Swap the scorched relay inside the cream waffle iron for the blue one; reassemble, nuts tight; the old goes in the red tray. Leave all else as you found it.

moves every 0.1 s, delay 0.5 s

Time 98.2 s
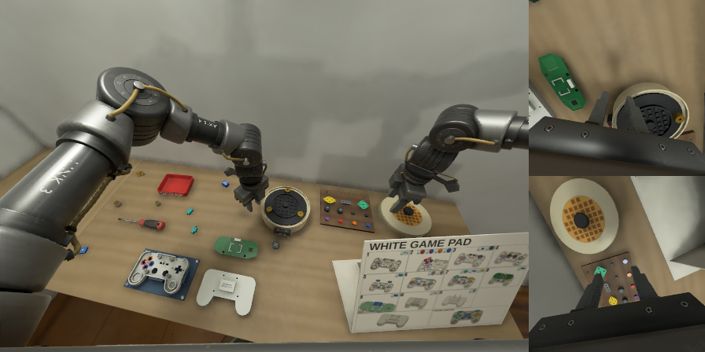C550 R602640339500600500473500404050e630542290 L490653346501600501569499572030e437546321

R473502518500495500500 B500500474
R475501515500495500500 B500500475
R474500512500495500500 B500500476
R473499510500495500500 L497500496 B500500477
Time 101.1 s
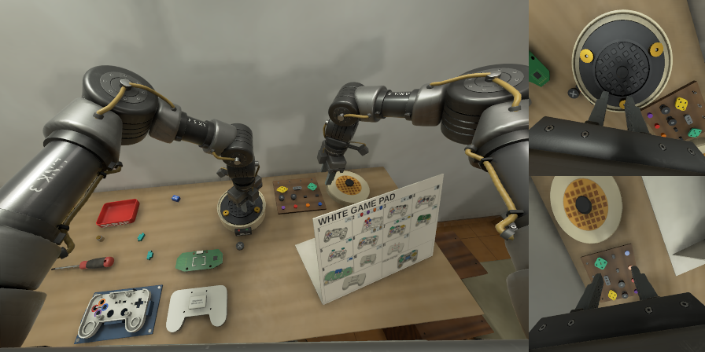C550 R556640367500600500506500400050e586543319 L485653346501600501567499575030e433545322

R499501497
hold
hold
L493502506500499500500
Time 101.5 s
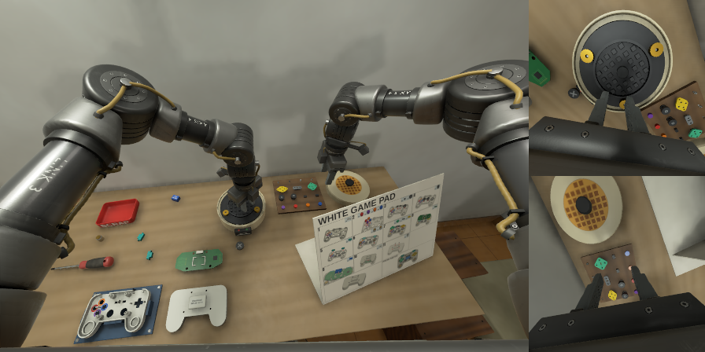C550 R556639367500600500506500400050e586542319 L484653346500600501567499575030e433545322

L489502516500497500500
L484502527500495500500
L481502533499494500500
L479502536499493501500
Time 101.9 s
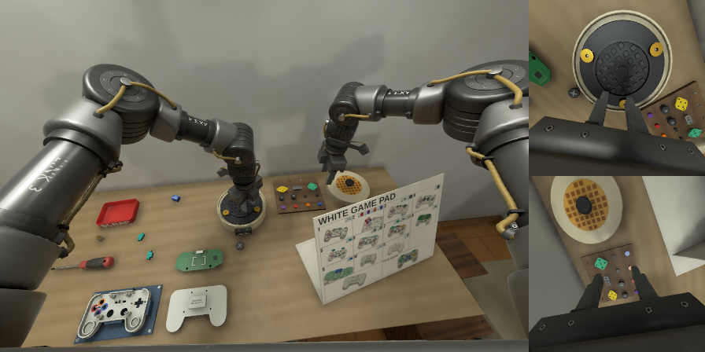C550 R556639367500600500506500400050e586542319 L485653346500600501567499575030e434544322

L481501532499494501500
L485502523500496501500
L489502513500497500500
L492503504
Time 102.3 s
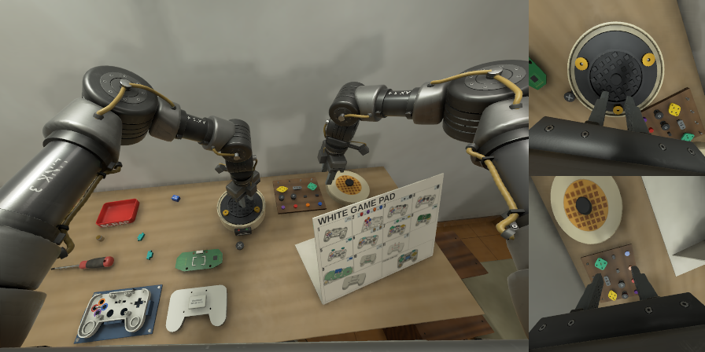C550 R556639367500600500506500400050e585542319 L482653352500600501564499577030e433545322

L494503497499499501500
hold
hold
hold
